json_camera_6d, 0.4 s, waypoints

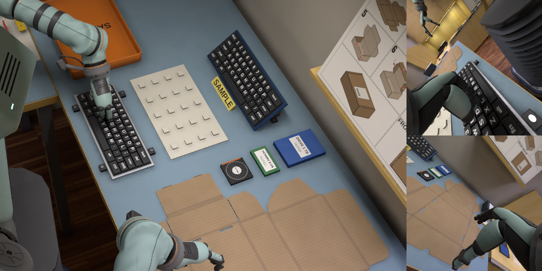R -24 254 1294, -7 59 80, 96 -17 21, 81, tips 13 -10 103, 18 89 104, 3 90 105. L -255 -47 1718, -6 60 80, -43 -74 52, 0, tips 18 -37 68, 15 -37 103, 5 -37 63. Base. Camera 1393, 7 -59 -80
{"right": {"position": [-0.024, 0.254, 1.294], "rotation": [-0.258, -0.790, 0.557, 0.963, -0.167, 0.210], "gripper": 0.081, "thumb": [0.013, -0.010, 0.103], "index": [0.018, 0.089, 0.104], "middle": [0.003, 0.090, 0.105]}, "left": {"position": [-0.255, -0.047, 1.718], "rotation": [-0.902, 0.313, -0.297, -0.428, -0.738, 0.521], "gripper": 0.000, "thumb": [0.018, -0.037, 0.068], "index": [0.015, -0.037, 0.103], "middle": [0.005, -0.037, 0.063]}, "base": [0.000, 0.000, 0.000]}

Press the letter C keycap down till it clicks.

{"right": {"position": [-0.022, 0.251, 1.297], "rotation": [-0.259, -0.787, 0.560, 0.963, -0.168, 0.210], "gripper": 0.081, "thumb": [0.013, -0.010, 0.103], "index": [0.018, 0.089, 0.104], "middle": [0.003, 0.090, 0.105]}, "left": {"position": [-0.254, -0.061, 1.715], "rotation": [-0.896, 0.314, -0.314, -0.438, -0.737, 0.514], "gripper": 0.000, "thumb": [0.018, -0.037, 0.068], "index": [0.014, -0.041, 0.105], "middle": [0.005, -0.036, 0.063]}, "base": [0.001, 0.001, 0.000]}
